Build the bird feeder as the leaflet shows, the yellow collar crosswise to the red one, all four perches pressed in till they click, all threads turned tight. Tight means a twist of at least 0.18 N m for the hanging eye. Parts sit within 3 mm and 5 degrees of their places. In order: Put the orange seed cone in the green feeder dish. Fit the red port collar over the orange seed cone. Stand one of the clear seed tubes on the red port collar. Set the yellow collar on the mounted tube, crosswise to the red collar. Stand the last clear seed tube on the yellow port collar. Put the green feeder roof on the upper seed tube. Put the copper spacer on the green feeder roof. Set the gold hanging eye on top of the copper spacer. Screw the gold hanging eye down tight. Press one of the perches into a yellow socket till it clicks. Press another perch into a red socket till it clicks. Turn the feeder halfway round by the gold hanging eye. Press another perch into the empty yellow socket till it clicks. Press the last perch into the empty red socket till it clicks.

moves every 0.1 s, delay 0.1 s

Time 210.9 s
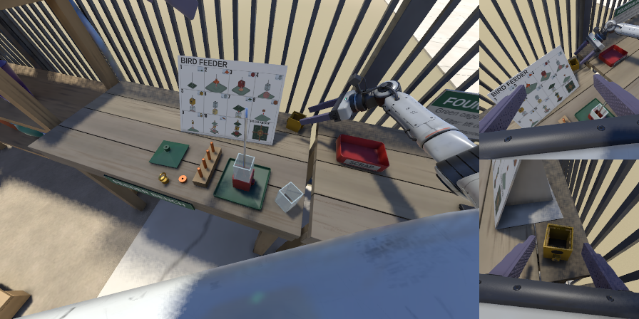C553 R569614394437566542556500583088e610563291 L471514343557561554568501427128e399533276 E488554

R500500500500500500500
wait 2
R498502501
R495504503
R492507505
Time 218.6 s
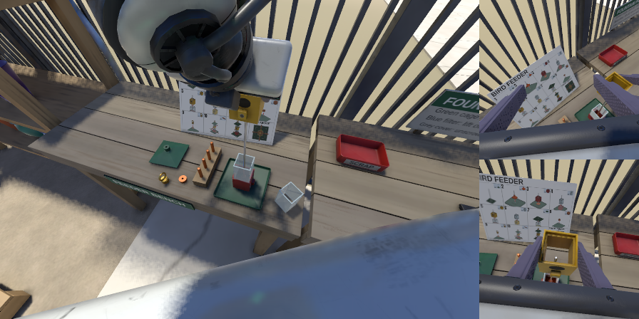C553 R505545326521566572596500472060e560478295 L471514343557562554568501427128e400534276 E488554

R500547500e482515512
R500548500e481519513
R500548500e480522513
R500545500
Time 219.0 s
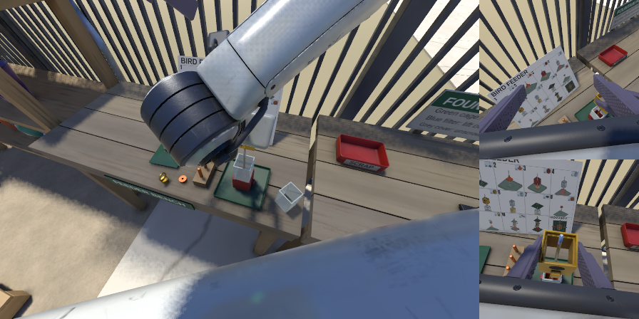C553 R504568325521565573596500472060e551484301 L471514343557562554568501427128e400534276 E488554

R500539499
R500532499
R500522500
R500513500
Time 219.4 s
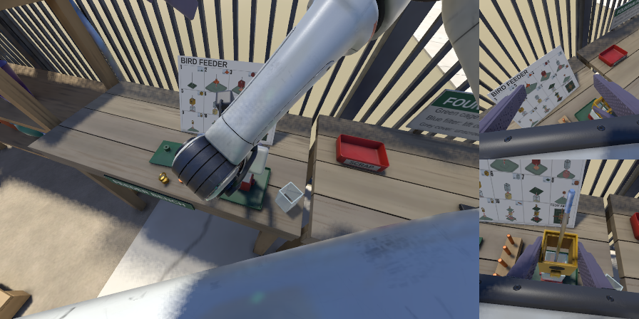C553 R505584325521565573596500472060e543494305 L471514343557562554568501427128e400534276 E488554

R500506500
hold
hold
hold
R499501500500501500500
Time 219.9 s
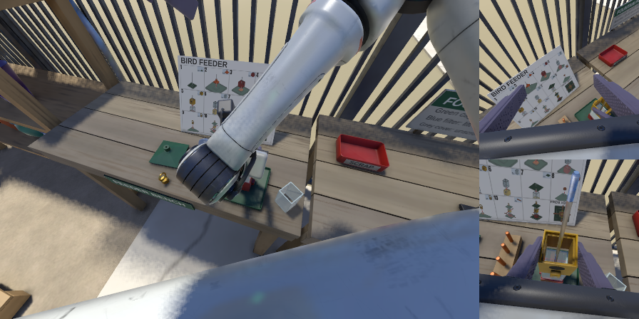C553 R504587325521566573596500472060e542496306 L471514343557561554568501427128e400534276 E488554

R499503500
R500504500500501499500
R500504501
R500505500
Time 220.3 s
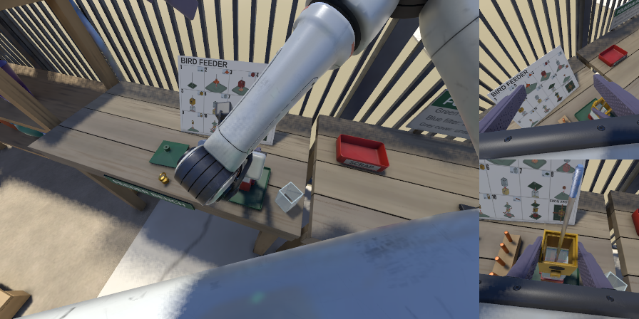C553 R504588325522566572596500471060e541497306 L471514343557562554568501427128e400534276 E488554

R500506500
R500505500
R500505500
R500505500
